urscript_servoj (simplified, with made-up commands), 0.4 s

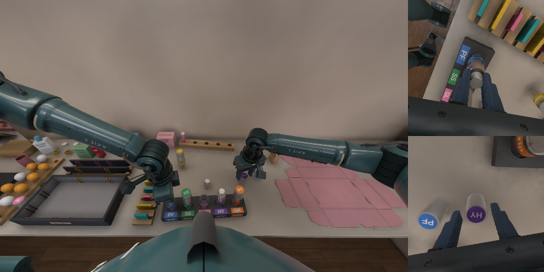R joints 72 42 -93 101 -106 78 -137, 439 -173 897, 0 0 -100, -32 95 0, 48. L joints 109 30 -128 128 -95 58 -162, 323 118 954, 1 0 -100, 97 25 1, 18. Torso joints 472. Base. Head 0 41. Camera 113 0 1407, 75 0 -66, 0 -100 0
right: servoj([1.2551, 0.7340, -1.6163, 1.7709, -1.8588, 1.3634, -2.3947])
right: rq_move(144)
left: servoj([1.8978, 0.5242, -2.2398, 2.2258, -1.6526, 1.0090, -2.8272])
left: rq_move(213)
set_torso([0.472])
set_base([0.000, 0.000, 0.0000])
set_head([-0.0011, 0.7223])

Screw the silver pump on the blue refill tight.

right: servoj([1.2104, 0.7155, -1.6376, 1.7266, -1.8994, 1.3124, -2.4029])
left: servoj([1.8979, 0.5243, -2.2410, 2.2253, -1.6479, 1.0168, -2.8308])
left: rq_move(226)
set_base([0.000, 0.000, 0.0004])
